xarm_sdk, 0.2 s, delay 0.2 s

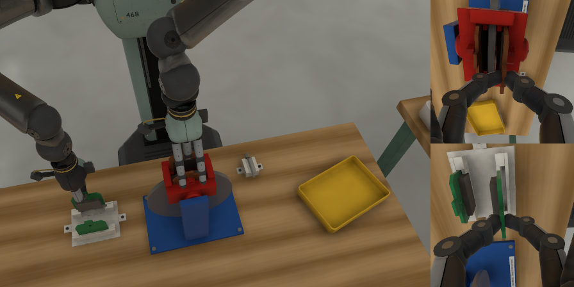R 499 -281 134, 1 1 -100, -100 0 -1, 0, tips 0 -8 144, 23 90 139, 0 7 146, -23 91 139. L 554 9 333, 1 0 -100, -100 0 -1, 0, tips 0 10 144, 23 -90 139, 0 -5 146, -23 -89 139. Base. Camera 1056 -46 1078, -55 14 -82, 23 97 1
right.set_servo_cartesian([499.0, -280.7, 134.1, -179.6, 0.6, -90.1])
right.set_gripper_position(0)
right.move_thumb(0.0, -8.3, 143.8)
right.move_index(23.0, 90.5, 139.0)
right.move_middle(0.0, 7.5, 145.7)
right.move_ring(-23.0, 90.5, 139.0)
left.set_servo_cartesian([554.4, 9.1, 332.5, -179.7, -0.2, -90.1])
left.set_gripper_position(0)
left.move_thumb(0.0, 10.4, 144.1)
left.move_index(23.0, -89.5, 139.4)
left.move_middle(0.0, -5.3, 145.6)
left.move_ring(-23.0, -89.5, 139.4)
base.move(0.0, 0.0, 0.0)

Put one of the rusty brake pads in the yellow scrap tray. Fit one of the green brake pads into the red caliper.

right.set_servo_cartesian([497.4, -259.5, 232.0, -181.0, 0.7, -90.2])
right.move_thumb(0.0, 16.3, 127.7)
right.move_index(23.0, 87.6, 140.6)
right.move_middle(0.0, -30.1, 118.2)
right.move_ring(-23.0, 87.6, 140.6)
left.set_servo_cartesian([552.6, 62.9, 389.1, -174.9, 0.3, -88.4])
left.move_thumb(0.0, -16.0, 128.4)
left.move_index(23.0, -82.7, 143.1)
left.move_middle(0.0, 31.2, 117.6)
left.move_ring(-23.0, -86.4, 141.0)
base.move(-0.1, 0.0, 0.0)
